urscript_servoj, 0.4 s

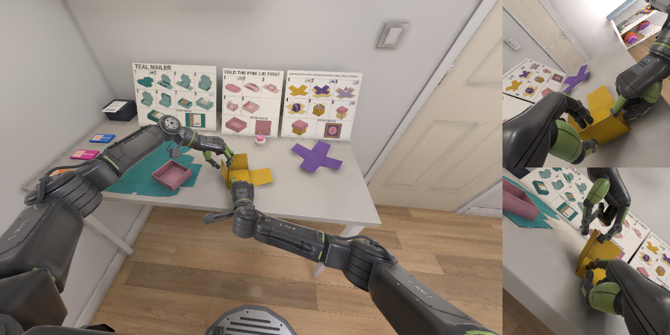R joints 43 6 -80 87 -17 -68 78, 511 102 784, 42 10 -90, 89 18 43, 0, tips 33 78 94, 29 112 120, 6 40 64, -10 37 59, -22 37 54. L joints 65 38 -66 63 115 -62 -66, 583 166 876, 4 -24 -97, -27 93 -24, 23, tips 15 -27 124, 23 -66 125, 6 -65 125, -10 -41 62, -21 -40 56. Torso joints 403. Base. Head 6 46. Camera 102 10 1373, 69 7 -72, 10 -99 0
servoj([0.7440, 0.1056, -1.3965, 1.5207, -0.2999, -1.1839, 1.3642]) # right
rq_move(255) # right
set_thumb([0.033, 0.078, 0.094]) # right
set_index([0.029, 0.112, 0.120]) # right
set_middle([0.006, 0.040, 0.064]) # right
set_ring([-0.010, 0.037, 0.059]) # right
set_little([-0.022, 0.037, 0.054]) # right
servoj([1.1356, 0.6630, -1.1522, 1.0938, 2.0111, -1.0797, -1.1432]) # left
rq_move(193) # left
set_thumb([0.015, -0.027, 0.124]) # left
set_index([0.023, -0.066, 0.125]) # left
set_middle([0.006, -0.065, 0.125]) # left
set_ring([-0.010, -0.041, 0.062]) # left
set_little([-0.021, -0.040, 0.056]) # left
set_torso([0.403])
set_base([0.000, 0.000, 0.0000])
set_head([0.1029, 0.8027])

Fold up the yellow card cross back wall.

servoj([0.7461, 0.1029, -1.3954, 1.5126, -0.2850, -1.1855, 1.3557]) # right
set_thumb([0.033, 0.078, 0.095]) # right
set_index([0.029, 0.104, 0.124]) # right
set_ring([-0.010, 0.037, 0.058]) # right
set_little([-0.022, 0.037, 0.055]) # right
servoj([1.1734, 0.7059, -1.1459, 1.1592, 1.9925, -1.0905, -1.0581]) # left
rq_move(195) # left
set_thumb([0.015, -0.028, 0.125]) # left
set_index([0.023, -0.066, 0.126]) # left
set_middle([0.007, -0.066, 0.126]) # left
set_ring([-0.010, -0.041, 0.064]) # left
set_little([-0.021, -0.040, 0.058]) # left
set_base([0.000, 0.000, 0.0001])
